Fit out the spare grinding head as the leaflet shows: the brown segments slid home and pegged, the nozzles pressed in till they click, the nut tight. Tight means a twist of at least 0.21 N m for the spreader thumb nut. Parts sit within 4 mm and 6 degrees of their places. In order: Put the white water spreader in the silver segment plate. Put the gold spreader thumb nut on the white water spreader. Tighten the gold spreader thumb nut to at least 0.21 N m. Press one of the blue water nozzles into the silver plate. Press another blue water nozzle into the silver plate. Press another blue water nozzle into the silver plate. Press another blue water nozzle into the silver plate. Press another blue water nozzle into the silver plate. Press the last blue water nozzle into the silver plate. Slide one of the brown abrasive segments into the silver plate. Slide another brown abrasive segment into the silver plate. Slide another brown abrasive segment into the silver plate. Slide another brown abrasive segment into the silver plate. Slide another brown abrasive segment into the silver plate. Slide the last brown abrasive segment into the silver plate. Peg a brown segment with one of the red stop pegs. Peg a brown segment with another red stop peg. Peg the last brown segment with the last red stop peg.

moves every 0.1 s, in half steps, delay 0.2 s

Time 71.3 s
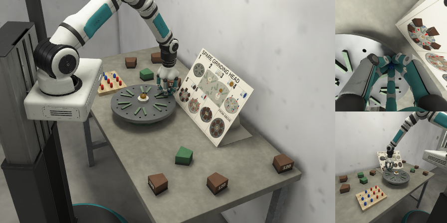C535 R507747633500600500533500406015t500485647i515495647m509513647r491513647l486496647e463605584

R465454526m502503500
R434474552i501500501r499501501l498499501
R411496571
R402510580
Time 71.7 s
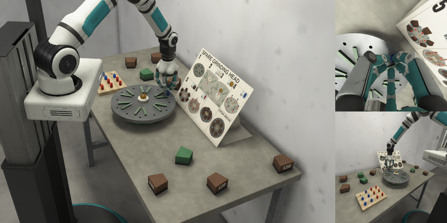C535 R504739635500600500533500406023t500481646i518494646m512516646r489516646l482494646e460600583

R401516581
R399518579
R399518579
R399520579
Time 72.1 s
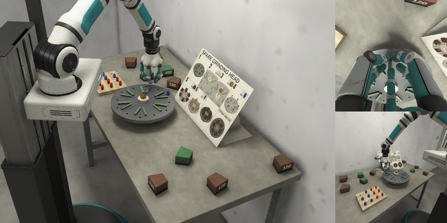C535 R482741654500600500533500406024t500480647i518494647m512516646r488516647l481494647e447603595

R401520581
R401520581
R401520578
R404520579
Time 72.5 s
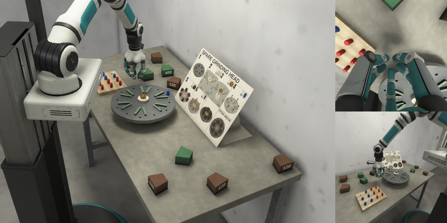C535 R463745670500600500533500406024t500480647i518494647m512516646r488516647l481494647e438609602

R412520573
R422524563
R443532544
R465538526
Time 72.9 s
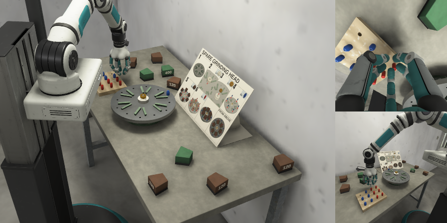C535 R442750687500600500533499406024t500480647i518494647m512516646r488516647l481494647e427621610

R486538511
R497532502
R500518497
hold
